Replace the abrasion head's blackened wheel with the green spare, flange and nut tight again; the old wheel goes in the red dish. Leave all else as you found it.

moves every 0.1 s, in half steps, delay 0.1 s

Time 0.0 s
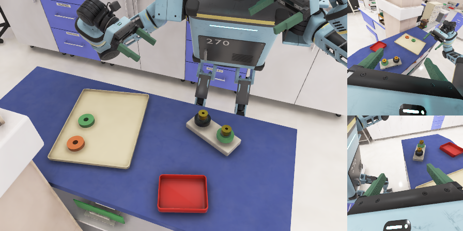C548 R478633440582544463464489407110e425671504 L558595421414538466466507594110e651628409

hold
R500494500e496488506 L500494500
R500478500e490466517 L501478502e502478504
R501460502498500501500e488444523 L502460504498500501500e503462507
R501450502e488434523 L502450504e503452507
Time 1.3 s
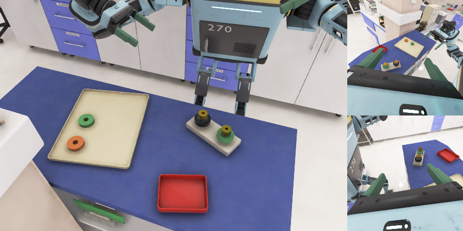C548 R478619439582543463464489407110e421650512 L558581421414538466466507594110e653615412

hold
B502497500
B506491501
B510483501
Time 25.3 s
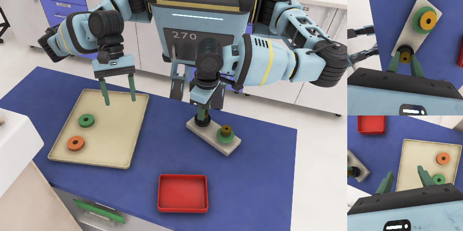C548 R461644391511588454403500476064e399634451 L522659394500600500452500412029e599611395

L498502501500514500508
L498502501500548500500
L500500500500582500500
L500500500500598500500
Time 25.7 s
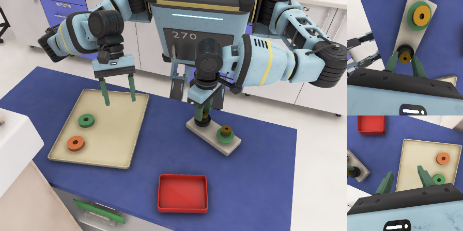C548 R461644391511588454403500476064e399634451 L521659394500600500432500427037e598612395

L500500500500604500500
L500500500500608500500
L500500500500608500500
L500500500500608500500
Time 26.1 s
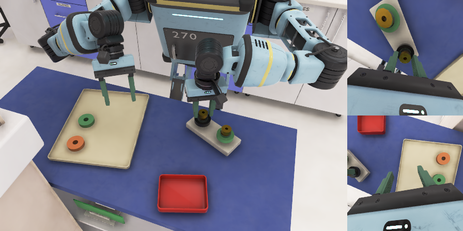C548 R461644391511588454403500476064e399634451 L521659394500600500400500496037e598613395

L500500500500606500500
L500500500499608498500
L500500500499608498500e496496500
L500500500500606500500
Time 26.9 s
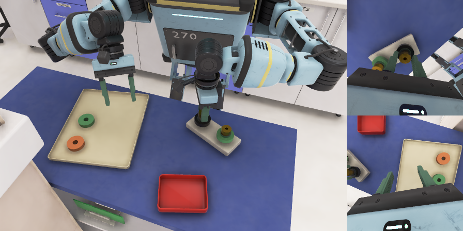C548 R461644391511588454403500476064e399634451 L521659394500600500500500600037e598615395

L500500500500608500500
L500500500500606500500
L500500500500608500500
L500500500499608498500e500496500
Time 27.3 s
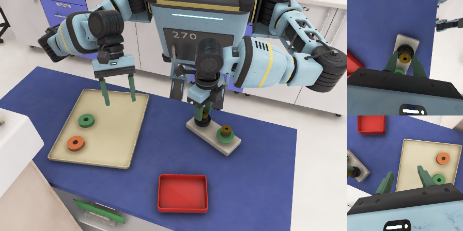C548 R461644391511588454403500476064e399634451 L521659394500600500572500569037e598616395

L500500500499608498500
L500500500502608499500
L500502500502608499500
L500500500500608500500
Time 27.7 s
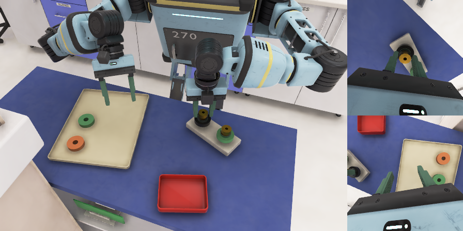C548 R461644391511588454403500476064e399634451 L521659394500600500600500496037e598616395

L500500500500608500500
L500500500499608498500
L500500500499598498500
L500500500500562500500
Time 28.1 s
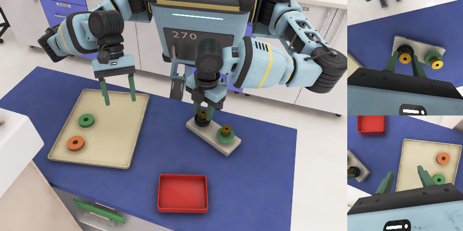C548 R461644391511588454403500476064e399634451 L521659394500600500566500425037e598617395

L500500500500522500500
hold
hold
L500500500500500500493
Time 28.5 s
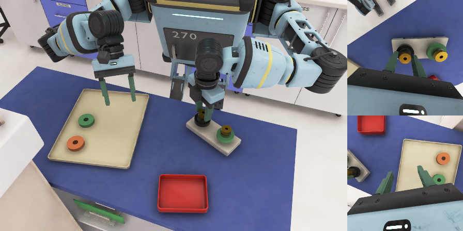C548 R461644391511588454403500476064e399634451 L521659394500600500551500414037e598617395

hold
hold
L500500500502500499493
hold
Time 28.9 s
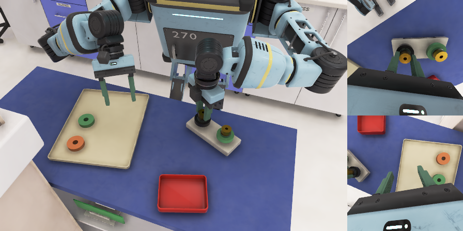C548 R461644390511588454403500476064e399634451 L521659394500600500551500414030e598617395

L500500500500500500493
L500500500500492500500
L500500500500454500500
L500500500500416500500e500492500
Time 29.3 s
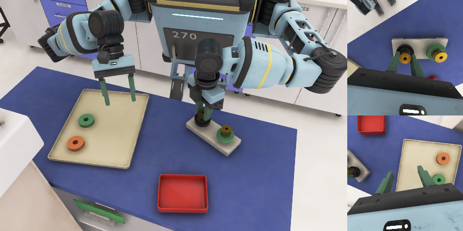C548 R461644391511588454403500476064e399634451 L521659394501600500563500422029e598617395

L500500500501396502500
L500500500498394501500
L500500500498394501500
L500500500500392500500
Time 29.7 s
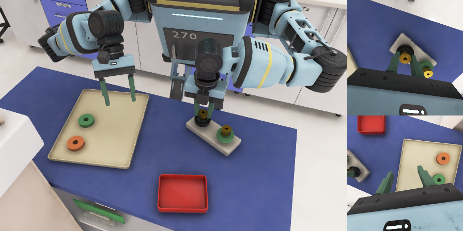C548 R461644391511588454403500476064e399634451 L521659394500600500598500479029e598616395

L500500500500392500500e500494500
L500500500498392501500
L500500500498392501500
L500500500500392500500
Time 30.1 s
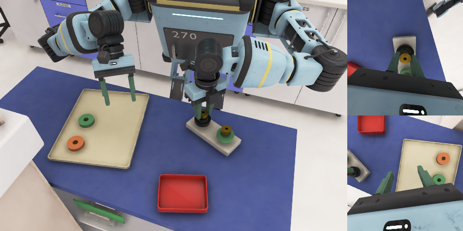C548 R461644391511588454403500476064e399634451 L521659394501600500576499564029e598615395

L500500500501392502500
L500500500499392503500e504492500
L500500500498392501500
L500500500498392501500
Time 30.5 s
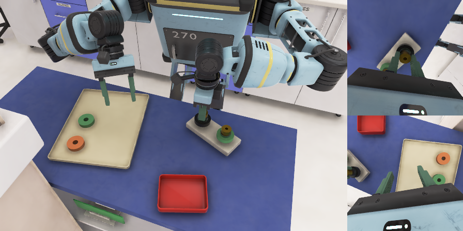C548 R461644391511588454403500476064e399634451 L521659394500600501516499599029e598615395

L500500500500392500500
L500500500500392500500
L500500500498392501500e500492500
L500500500500392500500
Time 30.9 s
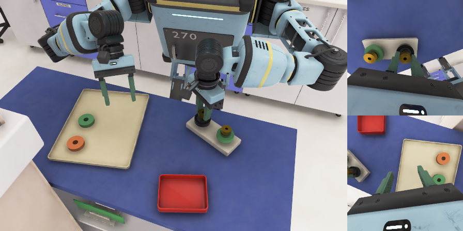C548 R461644391511588454403500476064e399634451 L521659394500600500432500573029e598614395

L500500500500394500500
L500500500500394500500
L500500500500392500500
L500500500500392500500e498488501
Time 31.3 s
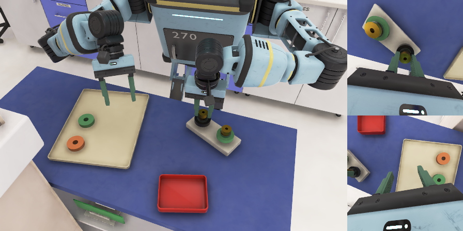C548 R461644391511588454403500476064e399634451 L521659394500600501401500512029e599614395

L500500500500392500500
L500500500500392500500
L500498500500394500500
L500498500500400500500
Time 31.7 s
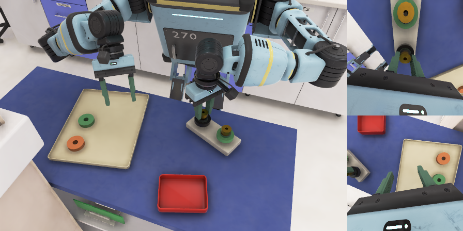C548 R461644391511588454403500476064e399634451 L521659394500600501423500437029e599612395

L500500500500436500500
hold
hold
hold
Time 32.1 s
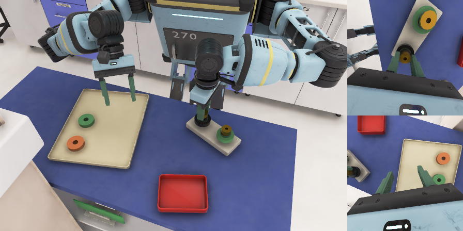C548 R461644391511588454403500476064e399634451 L521659394500600501452501413029e599612395

L500500500500504500514
L500500500500512500508
L500500500500546500500
L500500500500582500500
L500500500500600500500
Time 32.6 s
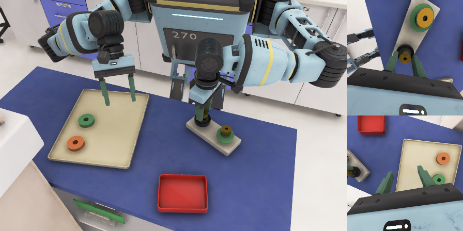C548 R461644391511588454403500476064e399634451 L521659394500600501438501421037e599612395

L500500500500604500500
L498500501500606500500e500498500
L498500501500606500500
L500498500500606500500
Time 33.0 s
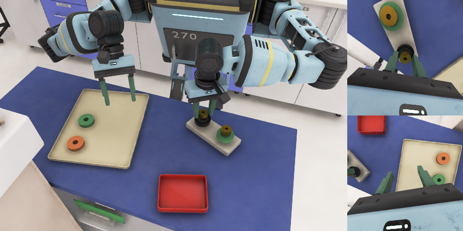C548 R461644391511588454403500476064e399634451 L521659394500600501401500487037e598613395

L500500500500608500500
L500500500500608500500
L500500500500608500500
L500500500500608500500
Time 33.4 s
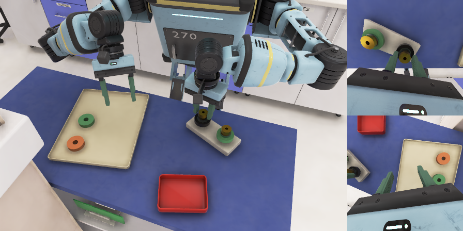C548 R461644391511588454403500476064e399634451 L521659394500600500428500569037e598614395

L500500500500608500500
L500500500500606500500
L500500500500606500500
L500500500500608500500e500496500
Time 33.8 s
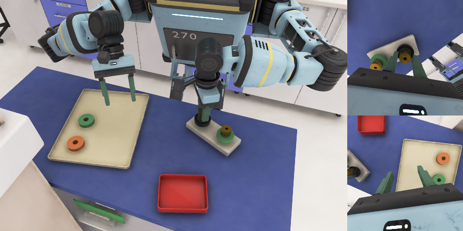C548 R461644391511588454403500476064e399634451 L521658394500600500500500600037e598615395

L500500500500610500500
L500500500500608500500
L500500500500608500500
L500500500499608498500
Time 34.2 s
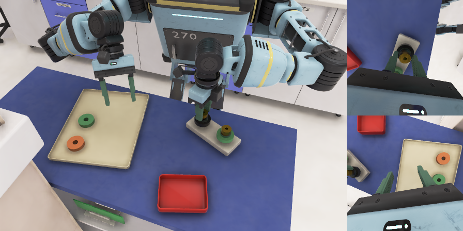C548 R461644391511588454403500476064e399634451 L521658394500600500573500569037e598615395

L500500500499606498500
L500500500502606499500
L500500500502608499500
L500500500500608500500
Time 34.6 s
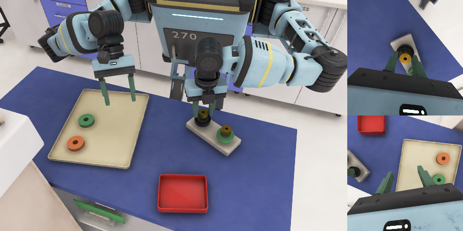C548 R461644391511588454403500476064e399634451 L521658394500600501600500496037e598616395

L500500500500608500500
L500500500500608500500
L500500500500600500500e500496500
L500502500499562498500
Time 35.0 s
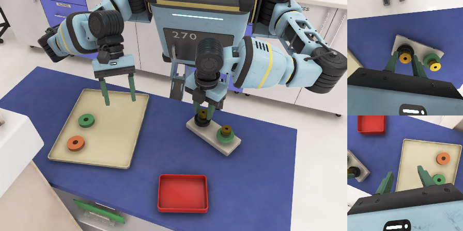C548 R461644391511588454403500476064e399634451 L521658394500600500573501432037e598617395

L500500500499522498500
L500500500500504500500
hold
hold
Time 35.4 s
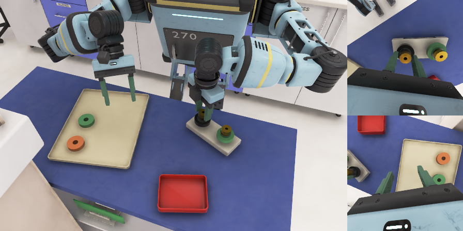C548 R461644391511588454403500476064e399634451 L521659394500600500551500414037e598616395

L500500500500500500493
hold
hold
L500500500500498500493
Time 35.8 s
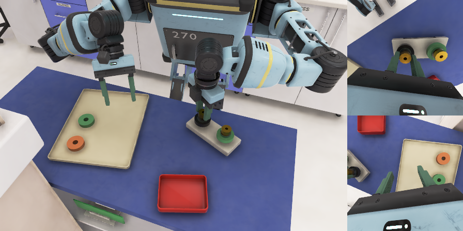C548 R461644391511588454403500476064e399634451 L521659394500600500551500414030e598616395

hold
L500500500500500500500
L500500500500494500500
L500500500500456500493
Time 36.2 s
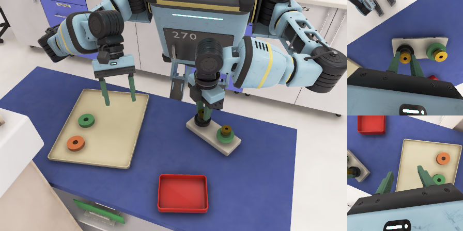C548 R461644390511588454403500476064e399634451 L521659394500600500552500414027e598616395

L500500500500414500504
L500500500500396500500
L500500500498394501500
L500500500498394501500e504492500
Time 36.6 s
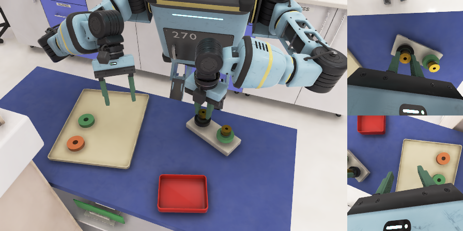C548 R461644391511588454403500476064e399634451 L521659394500600500588500452027e598616395

L500500500500392500500
L500500500500392500500
L500500500498392501500
L500500500498392501500
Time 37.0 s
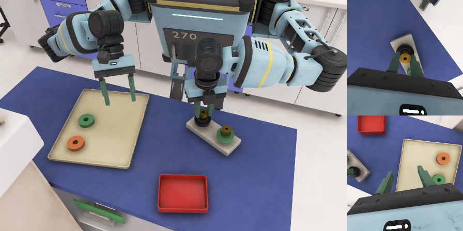C548 R461644391511588454403500476064e399634451 L521659394500600500596499530027e598615395

L500500500498394501500
L500500500498392501500e504492500
L500500500498392501500
L500500500498392501500
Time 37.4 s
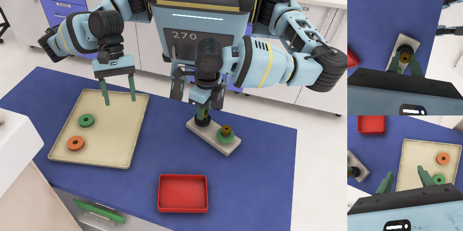C548 R461644390511588454403500476064e399634451 L521659394500600501545499589027e598615395

L500500500498392501500
L500498500498392501500
L500498500498394501500e503490501
L500498500498394501500
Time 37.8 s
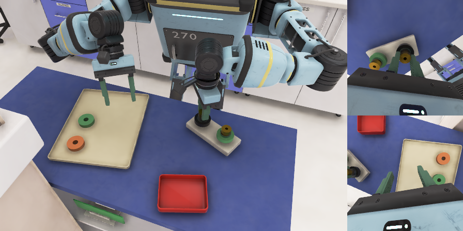C548 R461644390511588454403500476064e399634451 L521658394500600501457499590027e598614395

L500498500498392501500
L500498500498392501500
L500498500498392501500
L500498500500392500500e500490500
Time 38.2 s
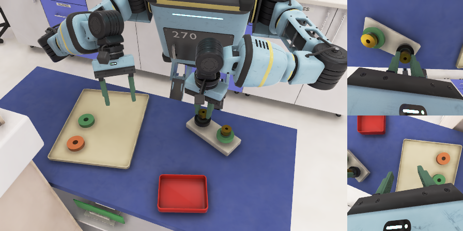C548 R461644390511588454403500476064e399634451 L521658394500600500405500532027e599614395

L500498500500392500500
L500496500500392500500
L500496500500392500500
L500494500500392500500
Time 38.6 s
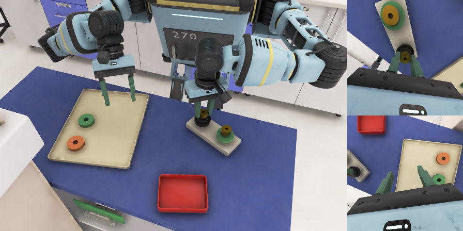C548 R461644390511588454403500476064e399634451 L521658394500600500407500463027e599612395

L500496500500400500500e500488500
L500498500500436500500
hold
hold
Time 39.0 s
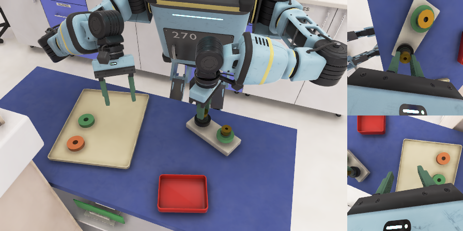C548 R461644391511588454403500476064e399634451 L521658394500600500452500413027e599611395

L500500500500500500500
hold
L500498500
L500486500
L502472499
L513456494497504499500
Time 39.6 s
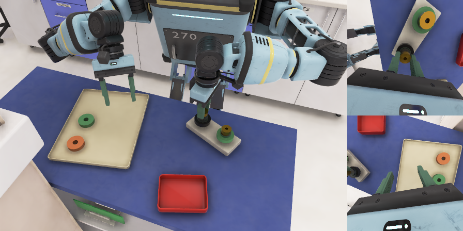C548 R461644390511588454403500476064e399634451 L521656394500600500452500412027e599610395

L529450486493508499500
L557462471486514497500
R503500501 L581480461481520495500
R515500500500498500500 L594488455476522495500
